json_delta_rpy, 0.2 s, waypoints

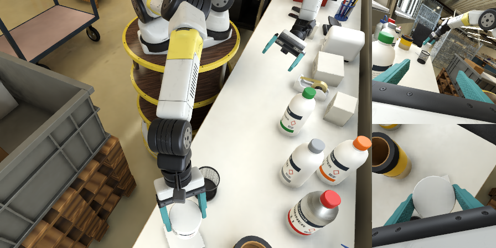R 849 -271 138, 37 1 -93, 2 -100 0, 86. L 422 260 222, 55 -83 -7, -79 -55 27, 110. Camera 1025 -338 773, -58 21 -78, 33 94 1

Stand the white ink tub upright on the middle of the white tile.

{"right": {"position": {"x": 10.8, "y": -8.0, "z": -34.8}, "rotation": {"roll": 0.0, "pitch": -0.4, "yaw": 0.1}, "grip": 0.74}, "left": {"rotation": {"roll": 0.0, "pitch": -0.1, "yaw": 0.0}}}
